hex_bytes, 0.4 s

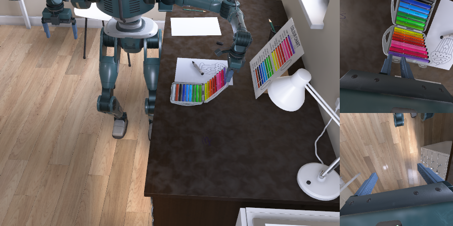R -467 873 1385, -1 100 1, 100 1 -6, 110. L 269 1034 1299, -17 99 1, 7 0 100, 23. Base. Camera 1937, 0 70 72, 100 -1 0

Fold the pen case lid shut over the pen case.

800800800800800800000BF07FF70D7FA633818D08800800800
